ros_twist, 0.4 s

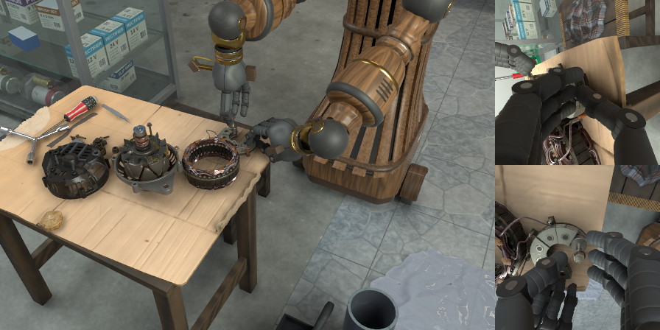R 495 -195 563, 0 0 -100, -97 -25 0, 22, tips 0 -20 145, 23 18 146, 0 20 146, -23 18 146. L 513 -111 526, -30 -79 -54, 20 50 -84, 0, tips 0 7 144, 23 -3 145, 0 -7 147, -23 -7 147. Camera 1271 288 1242, -64 -37 -68, -48 88 -2

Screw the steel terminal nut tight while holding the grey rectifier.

right_twist: {linear: {x: -0.003, y: 0.003, z: 0.001}, angular: {x: 0.00, y: 0.00, z: 1.62}}
right_gripper: {position: 0.023}
right_thumb: {thumb_x: 0.000, thumb_y: 0.000, thumb_z: 0.000}
right_index: {index_x: 0.000, index_y: 0.000, index_z: 0.000}
right_middle: {middle_x: 0.000, middle_y: 0.000, middle_z: 0.000}
right_ring: {ring_x: 0.000, ring_y: 0.000, ring_z: 0.000}
left_twist: {linear: {x: 0.000, y: 0.000, z: 0.000}, angular: {x: 0.00, y: 0.00, z: 0.00}}
left_gripper: {position: 0.000}
left_thumb: {thumb_x: 0.000, thumb_y: 0.000, thumb_z: 0.000}
left_index: {index_x: 0.000, index_y: 0.000, index_z: 0.000}
left_middle: {middle_x: 0.000, middle_y: 0.000, middle_z: 0.000}
left_ring: {ring_x: 0.000, ring_y: 0.000, ring_z: 0.000}
